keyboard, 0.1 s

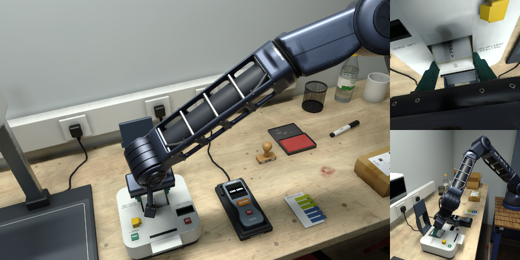R -155 665 581, -13 91 39, -95 0 -30, 64. Camera 756, -4 62 79, 100 6 0

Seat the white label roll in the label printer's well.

> z20
